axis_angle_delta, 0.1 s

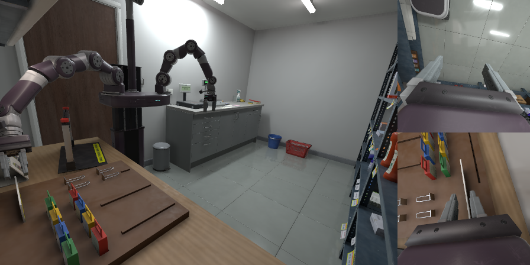R 430 -661 118, 68 -2 -74, -2 -100 2, 30. L 323 431 227, 0 0 -100, 0 100 0, 94. Base. Camera 1187 -661 438, -63 72 -28, 74 67 7

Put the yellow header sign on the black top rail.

right position: 0.9 -0.3 -0.5; rotation: 0.18 -0.91 0.37 2.5
left position: -0.1 0.0 0.0; rotation: -0.33 -0.94 0.12 0.1
base: 0.0 0.0 0.0
